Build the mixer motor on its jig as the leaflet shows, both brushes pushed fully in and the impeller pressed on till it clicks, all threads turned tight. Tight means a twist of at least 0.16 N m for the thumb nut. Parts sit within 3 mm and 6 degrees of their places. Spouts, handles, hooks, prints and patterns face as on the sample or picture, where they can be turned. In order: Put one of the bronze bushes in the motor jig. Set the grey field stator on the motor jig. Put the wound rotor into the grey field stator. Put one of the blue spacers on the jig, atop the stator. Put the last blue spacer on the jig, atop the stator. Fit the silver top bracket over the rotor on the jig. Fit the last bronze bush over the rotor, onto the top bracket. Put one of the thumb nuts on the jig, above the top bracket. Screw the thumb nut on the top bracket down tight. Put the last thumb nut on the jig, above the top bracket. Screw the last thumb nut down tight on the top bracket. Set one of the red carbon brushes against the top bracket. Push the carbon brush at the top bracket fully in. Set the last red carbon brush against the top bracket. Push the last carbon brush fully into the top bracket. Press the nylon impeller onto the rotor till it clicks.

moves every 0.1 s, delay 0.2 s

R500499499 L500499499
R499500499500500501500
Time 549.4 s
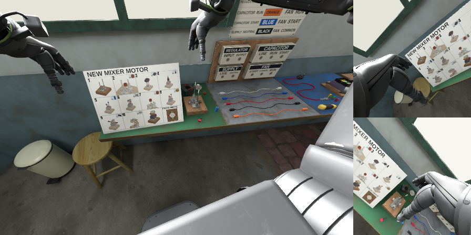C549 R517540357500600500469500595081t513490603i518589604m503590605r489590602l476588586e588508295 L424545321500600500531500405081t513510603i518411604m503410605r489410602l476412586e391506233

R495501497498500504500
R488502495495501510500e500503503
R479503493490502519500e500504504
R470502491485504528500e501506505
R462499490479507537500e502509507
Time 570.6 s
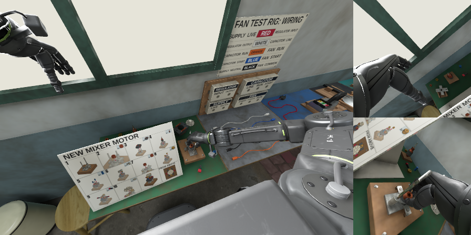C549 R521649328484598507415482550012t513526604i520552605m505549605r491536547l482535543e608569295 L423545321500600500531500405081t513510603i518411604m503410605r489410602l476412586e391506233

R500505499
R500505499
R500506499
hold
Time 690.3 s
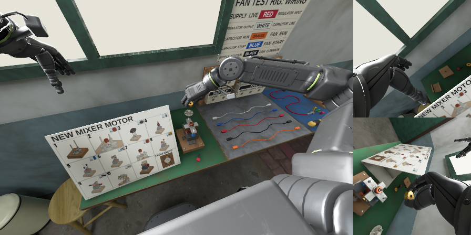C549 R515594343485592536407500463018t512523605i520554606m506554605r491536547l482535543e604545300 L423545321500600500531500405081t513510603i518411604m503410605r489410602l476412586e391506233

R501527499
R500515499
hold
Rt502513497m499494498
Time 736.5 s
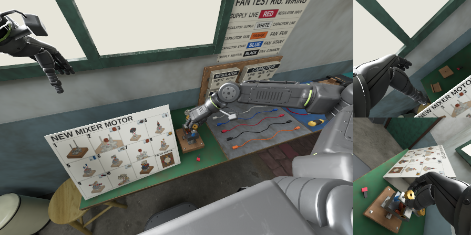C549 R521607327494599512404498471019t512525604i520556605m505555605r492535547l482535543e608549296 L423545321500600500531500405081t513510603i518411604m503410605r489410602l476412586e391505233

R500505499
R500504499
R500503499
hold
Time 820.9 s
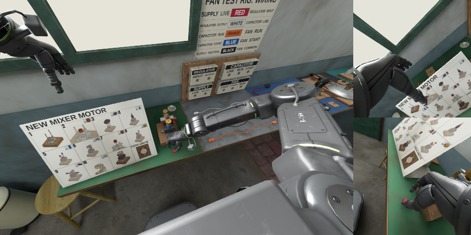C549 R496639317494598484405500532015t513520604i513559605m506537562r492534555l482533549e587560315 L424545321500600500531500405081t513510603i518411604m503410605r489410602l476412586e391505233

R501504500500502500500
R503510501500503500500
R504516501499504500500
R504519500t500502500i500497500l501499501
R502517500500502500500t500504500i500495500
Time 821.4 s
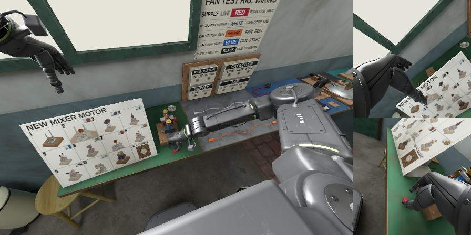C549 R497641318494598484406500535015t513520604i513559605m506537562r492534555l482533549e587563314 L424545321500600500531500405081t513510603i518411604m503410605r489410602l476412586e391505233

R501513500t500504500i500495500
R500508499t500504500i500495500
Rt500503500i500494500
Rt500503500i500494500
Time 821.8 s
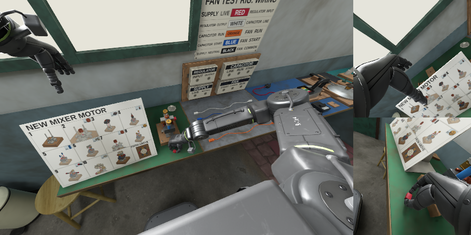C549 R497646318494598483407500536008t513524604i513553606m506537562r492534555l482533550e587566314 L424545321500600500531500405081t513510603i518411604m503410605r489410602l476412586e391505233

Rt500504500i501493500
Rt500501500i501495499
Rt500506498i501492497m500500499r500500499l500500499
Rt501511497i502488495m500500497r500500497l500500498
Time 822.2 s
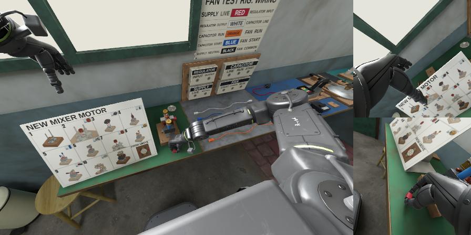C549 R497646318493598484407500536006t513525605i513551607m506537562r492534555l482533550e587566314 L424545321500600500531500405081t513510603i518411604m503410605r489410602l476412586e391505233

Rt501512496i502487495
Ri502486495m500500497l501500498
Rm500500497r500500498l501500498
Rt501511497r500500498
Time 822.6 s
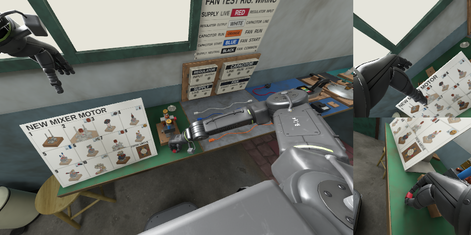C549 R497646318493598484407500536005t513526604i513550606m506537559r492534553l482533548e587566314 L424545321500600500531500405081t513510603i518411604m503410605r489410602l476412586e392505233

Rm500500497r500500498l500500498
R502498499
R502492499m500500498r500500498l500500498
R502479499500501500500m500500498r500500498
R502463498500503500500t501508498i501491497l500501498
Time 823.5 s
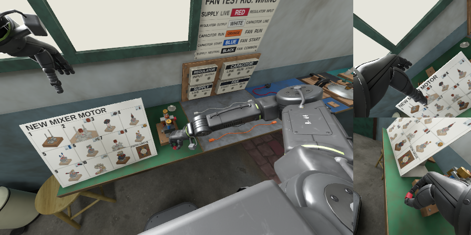C549 R499631318493598484409500541006t513525605i513550606m506537554r492534548l482534544e592558312 L424545321500600500531500405081t513510603i518411604m503410605r489410602l476412586e392505233

R509437507500512501500t501510497i502490496m500501500
R499440517500514500500t501511497i502489496m500501499r500501499l500501499e504474495
R487445527500516500500t501512496i502488496m500501498e489473506
R475450536500518500500t502513496
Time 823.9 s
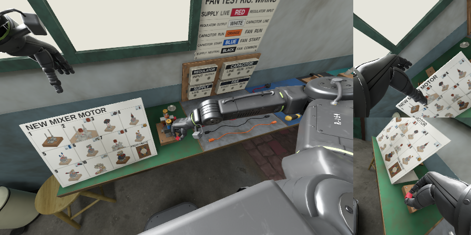C549 R501610320490598486415499553005t513526605i513550606m506538554r491536548l482535544e598550307 L423545321500600500531500405081t513510603i518411604m503410605r489410602l476412586e391505233

R467456540500520500500r500500499l500500499
R461462541500521500500t501510497i502489496
R457472537500522500500t501511497i502488496
R455485530500522500500t501512496i502487495e445486524
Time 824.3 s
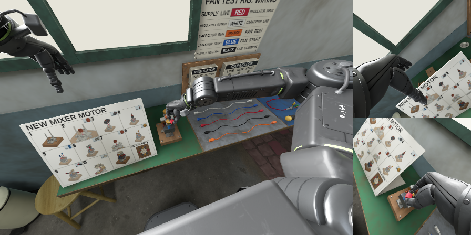C549 R492595333488598487428500570005t513526604i513550606m506538553r491536547l482535543e589542313 L424545321500600500531500405081t513510603i518411604m503410605r489410602l476412586e392505233

R457502522501522500500e444494522
R461521513501523500500e447501519
R468536507501524500500
R477545502501524500500
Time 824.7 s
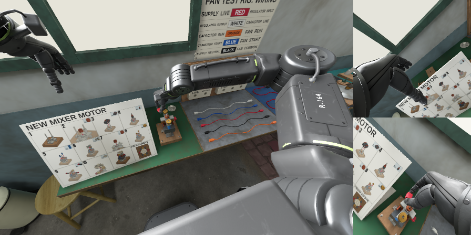C549 R478594341486598490447501585005t513526604i513549606m506538553r492536547l481535543e572538320 L424545321500600500531500405081t513510603i518411604m503410605r489410602l476412586e392505233

R486548500501521500500
R494547499501517500500
R498540499500511501500
R500532499t501510497i502490497
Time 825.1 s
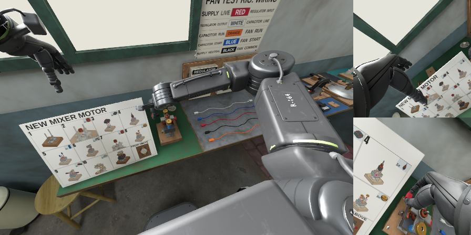C549 R472608343484599494470501595005t513526604i513549606m506538553r492536547l481535543e560545324 L424545321500600500531500405081t513510603i518411604m503410605r489410602l476412586e392505233

R500522498t501507498i501494498e495511502
Rt501506499i501495499m500499501r500500501l501500501 Le500500502
R501505499m500499502r500499502l501499502
Ri501494498
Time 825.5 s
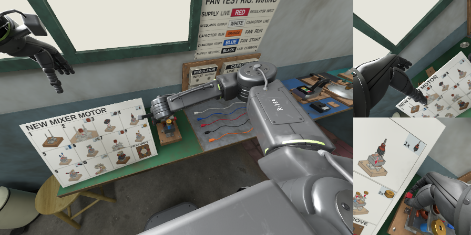C549 R472618342483598495475501597006t513526604i513550606m506538553r492536547l482535543e558551325 L424546321500600500531500405081t513510603i518411604m503410605r489410602l476412586e391505233

Rm500500502
hold
hold
hold
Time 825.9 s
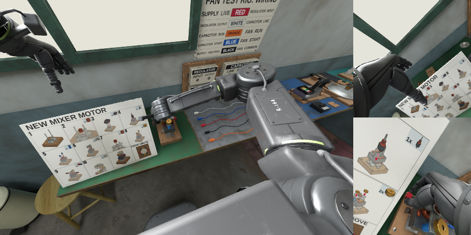C549 R472618342483598495474501597006t513526605i513550606m506537555r492535549l482534545e558551325 L424545321500600500531500405081t513510603i518411604m503410605r489410602l476412586e392505233

hold
hold
R502499499
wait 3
R500500499
hold
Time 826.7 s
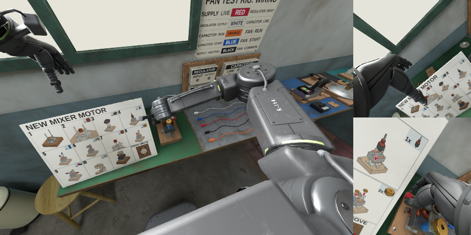C549 R472618342483598495474501597006t513526605i513550606m506537556r492535549l482534545e558551325 L424545321500600500531500405081t513510603i518411604m503410605r489410602l476412586e392505233

R502499499501499499500
R504499500501497499500
R505499500
R505499500
R505499500
R505499500
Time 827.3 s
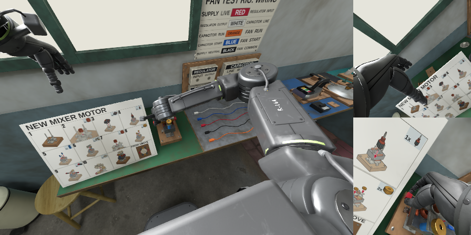C549 R473618343484599495472500596006t513526605i513550606m506537556r492535549l482534545e559551324 L424545321500600500531500405081t513510603i518411604m503410605r489410602l476412586e392505233

hold
Rt499508498i500493498r500500501
R503500500t499509497i501491497
Rt499510497i501490497m500500499r500501499l500501499
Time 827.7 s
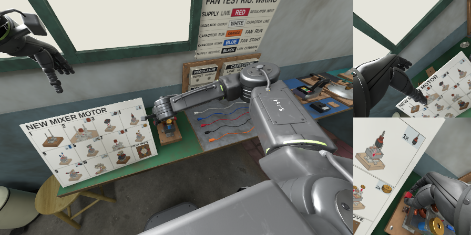C549 R474617343484599495472500596006t514526605i513550606m506537556r492535549l482534545e560551324 L424545321500600500531500405081t513510603i518411604m503410605r489410602l476412586e392505233

Rt500511497i502489497m500500498
Ri502488496r500501498
R502500500t499512496i502487495m500500498l500500499
R500500499e496497500
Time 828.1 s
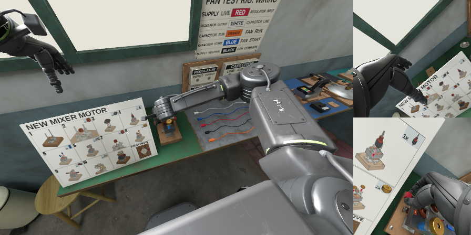C549 R474617343484599495472500596005t514526604i514550606m506537554r492536548l482535544e560551324 L424545321500600500531500405081t513510603i518411604m503410605r489410602l476412586e392505233

R498500499i501488496r500500499
R497500498
R497499498t500510497i502490497
Rt500507498i501493498
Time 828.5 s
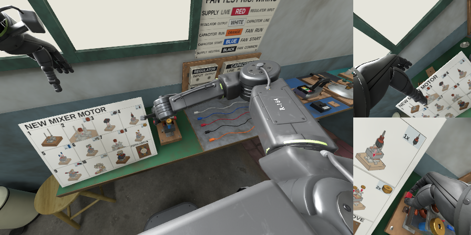C549 R473616343484599495472500596005t513526604i513550606m506537553r492536547l482535543e559549324 L424544321500600500531500405081t513510603i518411604m503410605r489410602l476412586e392505233

Rt501505498i501494498m499500501r500500501l500500501
Rm499500502r500499502
Rl501499502
Rm500500502
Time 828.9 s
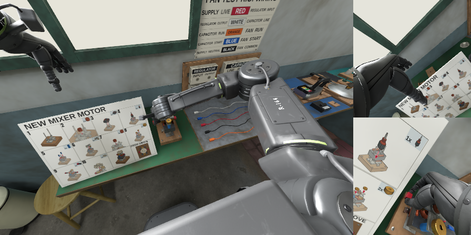C549 R472616343484599495472500596006t513526604i513550606m505537554r492536548l482535544e558549324 L424544321500600500531500405081t513510603i518411604m503410605r489410602l476412586e392505233

hold
R502500500
R504500500500501501500
R506500501
R506499501
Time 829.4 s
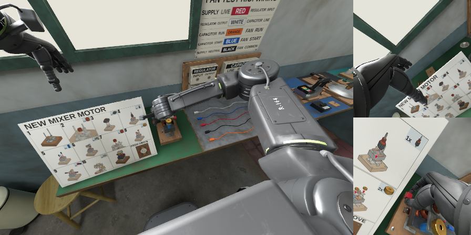C549 R473616343484599495472500596006t513526604i513550606m505537556r492535549l482534545e559549324 L424544321500600500531500405081t513510603i518411604m503410605r489410602l476412586e392505233

R505499500
Rt500507499i501493498r500500501
Rt499508499i501492498
Rt499509498i501491497m500500499r500501499l500501499
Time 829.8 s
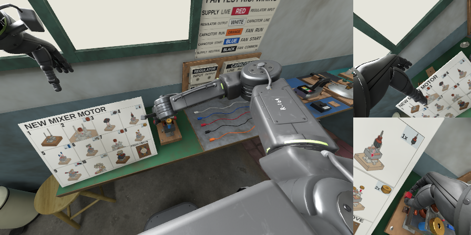C549 R474616343483598495473500596005t514526604i513550606m505537556r492535549l482534545e560549324 L424544321500600500531500405081t513510603i518411604m503410605r489410602l476412586e392505233

Rt499510497i501489497m500500498
Rt499511497i502488496r500501498
R501500500t499512496i502487495l500501499
R500500499m500500499r499500499
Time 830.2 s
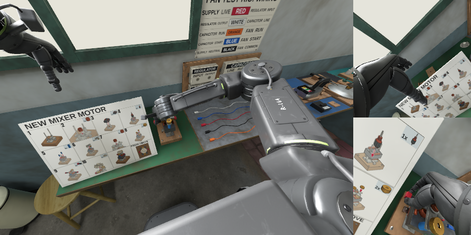C549 R474616343483598495473500596005t514527604i513550606m505537554r492536548l482535544e560549324 L424544321500600500531500405081t513510603i518411604m503410605r489410602l476412586e392505233

R498500499
R497500498i502488496r500500499
R496500498t500510497i502490497
Rt500507498i501493498
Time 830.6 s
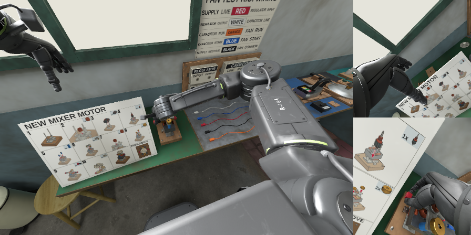C549 R473616343483598495473500596005t513526604i513550606m505537553r491536548l482535543e559549324 L424544321500600500531500405081t513510603i518411604m503410605r489410602l476412586e392505233

Rt500505499i500494499m500500501r500500501l500499501
R500499499i500493498m500500502r500499502
hold
Rm500500502l501499501
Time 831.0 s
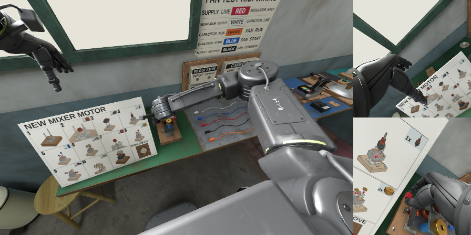C549 R472616343483598495473500596006t512526604i513550606m505537554r492536548l482535544e558549324 L424544321500600500531500405081t513510603i518411604m503410605r489410602l476412586e392505233

R501499499500501500500
R502499500500502500500t501507498i501495498r500500501
R503499500500503499500
R505499500
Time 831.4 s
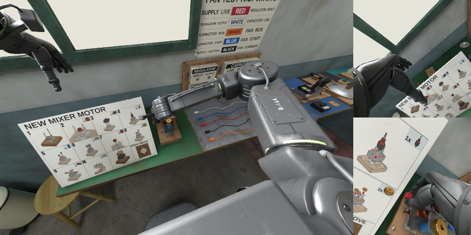C549 R472616343483599495474500596006t512525605i513550606m505537556r492535549l482534545e558549324 L424544321500600500531500405081t513510603i518411604m503410605r489410602l476412586e392505233

R505499500500502500500
R506499500
R505499500
Rt501507498i501492498
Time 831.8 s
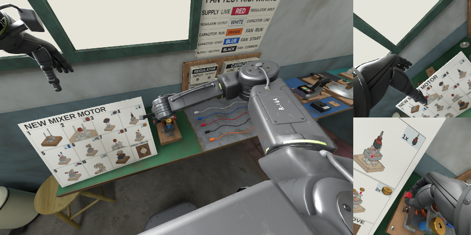C549 R474616343484599496476500597005t513526604i513551606m505537556r492535550l482534545e559549324 L424544321500600500531500405081t513510603i518411604m503410605r489410602l476412586e392505233

R504499500t500508498i501491498m500500499r500500499l500501500
Rt500509497i501490497r500501498l500501499
Rt500511497i502489496m500500498
Rt500512497i502488496m500500498l500501499
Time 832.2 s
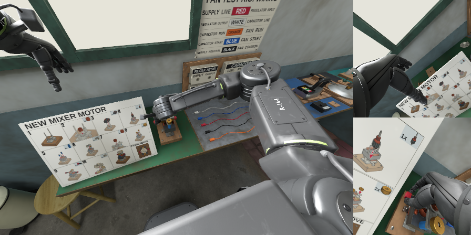C549 R474616343484599496476500597005t514526604i514550606m505537555r492535549l482534545e560549324 L424544321500600500531500405081t513510603i518411604m503410605r489410602l476412586e392505233

Rt500512496i501488496r499500499l500501499
R502499500
R500499499
R499499498502502498500
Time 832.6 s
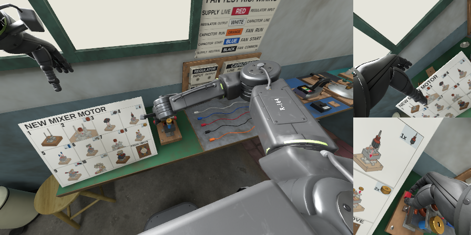C549 R474616343484599496476500597005t514527604i513550606m505537553r491536548l482535543e560549324 L424544321500600500531500405081t513510603i518411604m503410605r489410602l476412586e392505233

R499498497504504496500
R498498497505505495500t500510497i502489496m500501499r500501499
Rt500506499i501492498
Rt500505499i501494498m500500501r500500501l500499501
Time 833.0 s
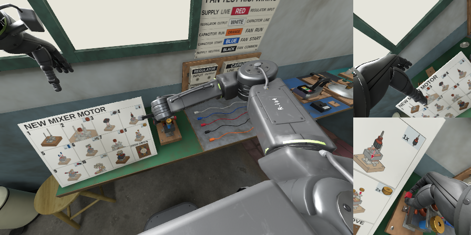C549 R473616343487599499479498598005t513527604i513550606m505538553r491536547l482535543e556549325 L424544321500600500531500405081t513510603i518411604m503410605r489410602l476412586e392505233

Rm500499502
Rm500499503r500499502l501499502
hold
hold
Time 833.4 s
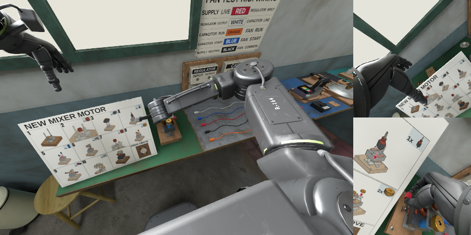C549 R473616343488599501481497598006t513526604i513550606m506537555r491535549l482534545e555549325 L424544321500600500531500405081t513510603i518411604m503410605r489410602l476412586e392505233

R502500500
R503500501
R504500501
R505500501
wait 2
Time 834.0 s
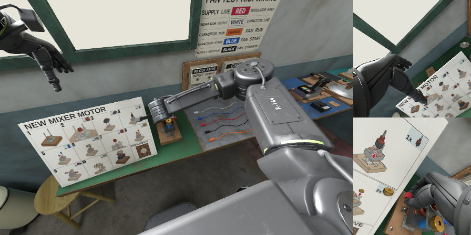C549 R474616343488599501481497598006t513526604i513550606m506537556r491535549l482534545e556549325 L424544321500600500531500405081t513510603i518411604m503410605r489410602l476412586e392505233

hold
hold
R503499500t500508498i501493498
R504499500
R505499500
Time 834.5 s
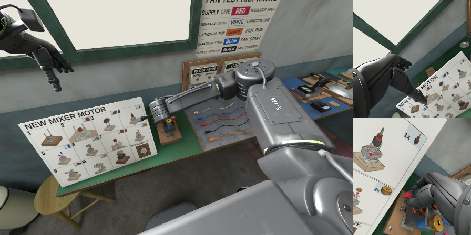C549 R474616343488599501481497598005t513526604i513550606m506537556r491535549l482534545e556549325 L424544321500600500531500405081t513510603i518411604m503410605r489410602l476412586e392505233

R505500500i501492498m500500499l500500499e500497499
Rt500509497i501491497r500500499e500497500 Le500500502
Rt500511497i501489497m500500498
R502499500t500512496i502488496m500501498r500501498l500501499
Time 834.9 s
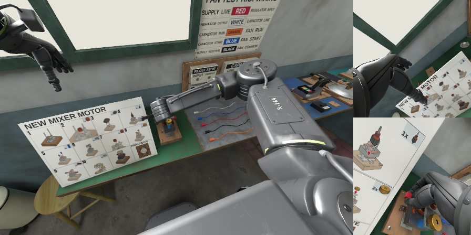C549 R475615343488599501481497598005t513526604i513550606m506537555r491535549l482534545e557548325 L424543321500600500531500405081t513510603i518411604m503410605r489410602l476412586e392505233

Rt500513496i502486495
Rt501515495i503485494
Ri503484494l500500499
Rt501518493i503483493
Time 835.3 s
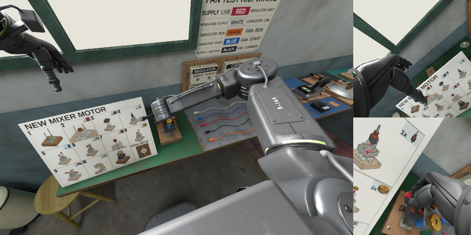C549 R476616344489599501481497598005t513527604i513550606m506538553r491536548l482535543e557548325 L424544321500600500531500405081t513510603i518411604m503410605r489410602l476412586e392505233

Ri502482493
R502500499
hold
Rt500509498i502490497
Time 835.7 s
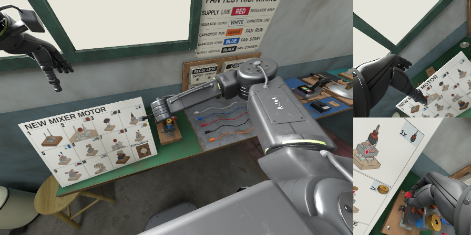C549 R476616344489599501481497598004t514527604i513550606m506538553r491536547l481535543e557548325 L424544321500600500531500405081t513510603i518411604m503410605r489410602l476412586e392505233

Rt500499500i500499500
Rt500499500i500501500
Rt500498500
Rt500498500i500502499
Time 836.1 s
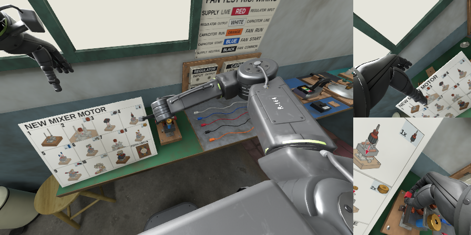C549 R476616344489599501481497598007t514525604i513552606m506538553r491536547l482535543e557548325 L424544321500600500531500405081t513510603i518411604m503410605r489410602l476412586e392505233

Rt500497500i500502499
Rt499494500i499508499m500499503r500498502l500499503
Rt499496500i499506500r500498503
Rt499498500i500504500m500499506r500498504l500498507
Rm500500504r500499505l500499506
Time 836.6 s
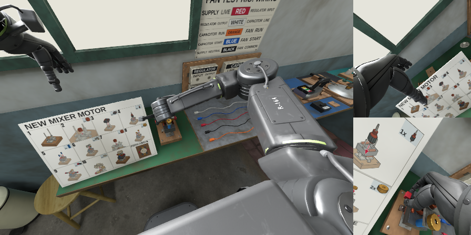C549 R476616344489599501481497598014t514521604i513557605m506537555r491535548l482534544e557548325 L424544321500600500531500405081t513510603i518411604m503410605r489410602l476412586e392505233

R499500499m500500503l500500506
R495501497499497501500m500500502r500501503l501500505
R491501494498495501500r500500502
R489501491497493502500m500500502l501500500
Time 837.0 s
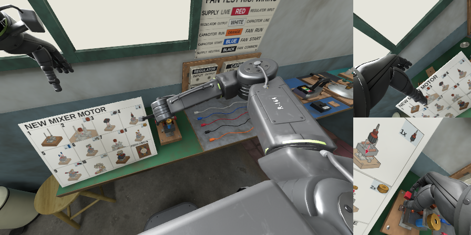C549 R476616344489599501481497598015t513520604i513559605m506537559r492533554l482533551e557548325 L424544321500600500531500405081t513510603i518411604m503410605r489410602l476412586e392505233

R491501488497494501500l500500499
R497501485m500500502l500500498
R502500486500498497500
R506499491502499493500l500500498
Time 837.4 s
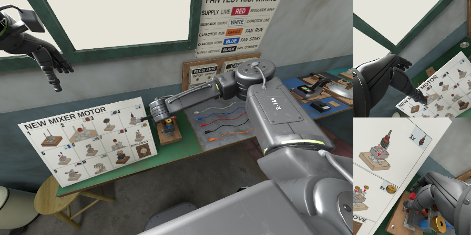C549 R472617341488599497474500597015t513520604i513559605m506537561r492533555l482533552e556549325 L424544321500600500531500405081t513510603i518411604m503410605r489410602l476412586e392505233

R508499495503500489500e486488500
R508499498504500486500e480480499
R508500500504500485500e474473497
R509499501505500484500e471471495
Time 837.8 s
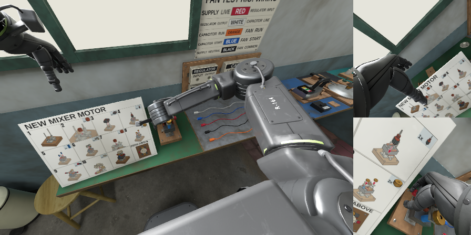C549 R474617338496600499473500596015t513520604i513559605m506537562r492533555l482533550e552546325 L424544321500600500531500405081t513510603i518411604m503410605r489410602l476412586e392505233

R510499502505500484500e469470493
R510499502505501483500i499499500e466471491
R510499502505501483500i498499500e468477491
R509499502505501484500e472485492
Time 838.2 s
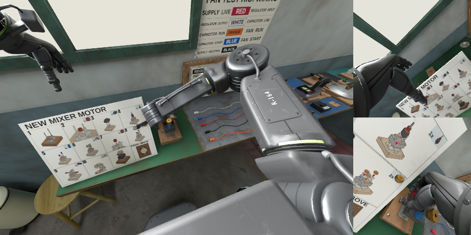C549 R477617338513599504472500596015t513520604i514559605m506537562r492533555l482533550e543536323 L424544321500600500531500405081t513510603i518411604m503410605r489410602l476412586e392505233

R509499502504501487500
R510499502503501492500
hold
hold
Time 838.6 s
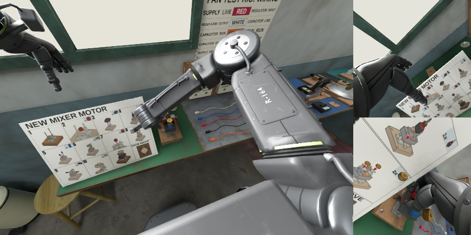C549 R479617339529595508472500596015t513520604i515558606m506537562r492533555l482533550e537532321 L424544321501600500531500405081t513510603i518411604m503410605r489410602l476412586e394505233

Ri495500499
R509499502501502499500i494499499
hold
Ri493499499
R508499502i493498499
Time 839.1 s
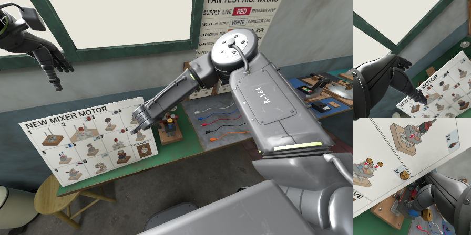C549 R479617339531595509471500596015t513520604i516559606m506537562r492533555l482533550e537532321 L424544321501600500531500405081t513510603i518411604m503410605r489410602l476412586e394504234

R504499501
R500497500i493498499
R497489499i493498499
R496479498i493498499e491484493
R498465498i493498499e494470488
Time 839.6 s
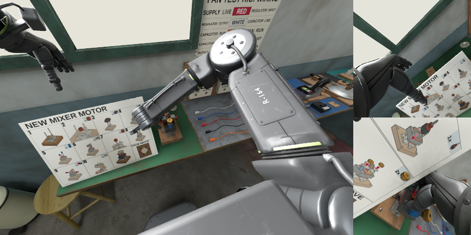C549 R478617338531594509471500596015t513520604i514559605m506537562r492533555l482533550e535532320 L424544321500600500531500405081t513510603i518411604m503410605r489410602l476412586e394504233

R500455499i494500499e502465487
R501452501500498501500i498501500e511468488
R503453506499495501500i500501500
R511461518498490501500
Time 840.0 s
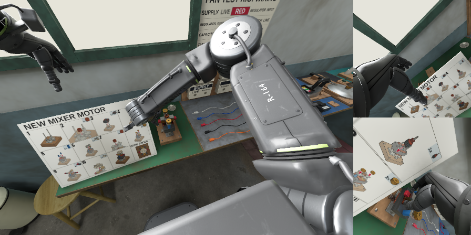C549 R476606338532594510472499596015t513520604i512558605m506537562r492533555l482533550e533522317 L424544321500600500531500405081t513510603i518411604m503410605r489410602l476412586e392505233

R520469531497486502500
R528478545497482503500i501500500e558506506
R532485554497479504500
R533490558498479505500
